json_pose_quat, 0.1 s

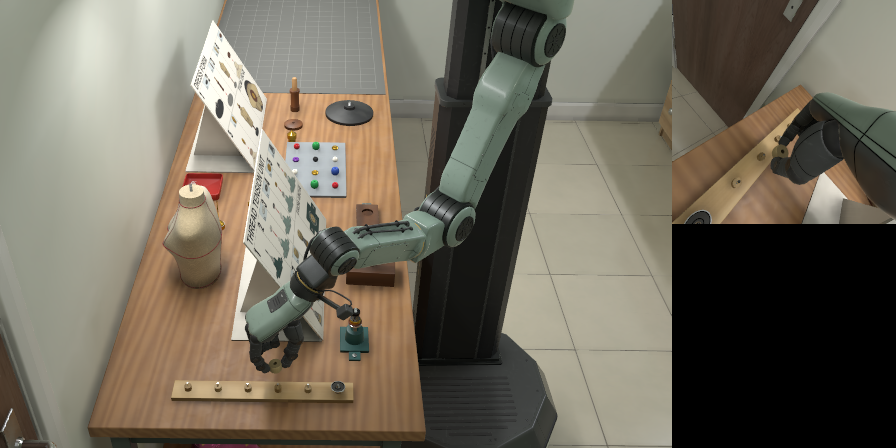R 491 -500 74, 0 0 -100, 27 -96 0, 9, tips 20 36 148, 21 75 150, 8 54 76, -14 52 67. Base. Camera 1485 -431 1163, -79 3 -61, 3 100 2
{"arm": {"position": [0.491, -0.500, 0.074], "rotation": [0.001, -0.991, -0.136, -0.002], "gripper": 0.009, "thumb": [0.020, 0.036, 0.148], "index": [0.021, 0.075, 0.150], "middle": [0.008, 0.054, 0.076], "ring": [-0.014, 0.052, 0.067]}, "base": [0.000, 0.000, 0.000]}

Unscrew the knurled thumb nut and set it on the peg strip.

{"arm": {"position": [0.494, -0.499, 0.071], "rotation": [-0.001, -0.990, -0.138, -0.002], "gripper": 0.000, "thumb": [0.021, 0.050, 0.144], "index": [0.023, 0.061, 0.146], "ring": [-0.014, 0.052, 0.068]}}
